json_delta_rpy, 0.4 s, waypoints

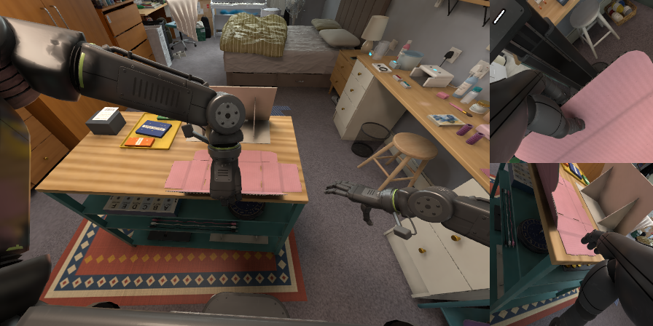R 398 -295 893, 7 8 -99, 67 74 11, 81, tips 13 -31 89, 18 110 90, 3 111 90, -10 111 88, -26 105 69. L 354 67 1023, 23 0 -97, 97 2 23, 1, tips 13 -31 105, 18 -44 106, 4 -44 105, -11 -45 103, -23 -49 92. Base. Camera 131 2 1400, 65 3 -76, 5 -100 0

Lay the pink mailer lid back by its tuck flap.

{"right": {"position": {"x": -0.1, "y": -0.1, "z": -0.1}, "thumb": {"thumb_x": 0.6, "thumb_y": -0.7, "thumb_z": -0.4}, "index": {"index_x": 0.0, "index_y": 0.4, "index_z": 0.3}, "middle": {"middle_x": 0.1, "middle_y": -0.7, "middle_z": -0.2}, "ring": {"ring_x": -0.3, "ring_y": 0.1, "ring_z": -0.1}, "little": {"little_x": 0.2, "little_y": 0.1, "little_z": -0.1}}, "left": {"position": {"x": -1.0, "y": -14.9, "z": 1.5}, "rotation": {"roll": 0.0, "pitch": 0.0, "yaw": 4.0}, "grip": 0.00, "thumb": {"thumb_x": 2.8, "thumb_y": -27.9, "thumb_z": -12.2}, "index": {"index_x": -1.0, "index_y": 12.2, "index_z": -5.2}, "middle": {"middle_x": 0.0, "middle_y": 4.4, "middle_z": -2.3}, "ring": {"ring_x": 0.5, "ring_y": 6.8, "ring_z": -2.1}, "little": {"little_x": 0.3, "little_y": 1.8, "little_z": 0.1}}, "base": {"forward": 0.1, "left": 0.2, "turn_left": 0.0}}
